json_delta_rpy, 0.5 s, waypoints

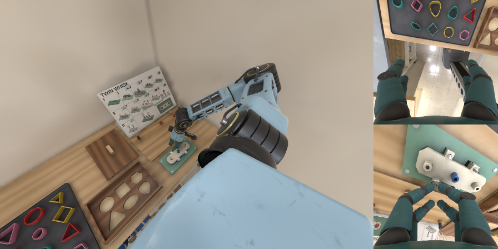R 357 -346 73, 22 6 -97, -28 96 0, 6, tips 20 -10 131, 19 12 132, -19 10 131, -19 -10 131. L 328 363 289, 0 0 -100, 0 -100 0, 112, tips 19 66 131, 19 -66 131, -19 -66 131, -19 66 131. Base. Head -56 51. Camera 95 -64 688, 35 -53 -77, -83 -56 0

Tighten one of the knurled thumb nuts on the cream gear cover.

{"right": {"position": {"x": -13.4, "y": 10.7, "z": 1.5}, "rotation": {"roll": 1.0, "pitch": -1.9, "yaw": 66.6}, "thumb": {"thumb_x": -1.1, "thumb_y": 0.0, "thumb_z": 0.0}, "index": {"index_x": 0.0, "index_y": -1.4, "index_z": -0.2}, "middle": {"middle_x": 0.0, "middle_y": 0.0, "middle_z": 0.1}}, "left": {"position": {"x": 0.0, "y": 0.0, "z": -0.3}, "rotation": {"roll": 0.0, "pitch": -0.1, "yaw": 0.0}}, "base": {"forward": -0.2, "left": -0.2, "turn_left": 0.0}}
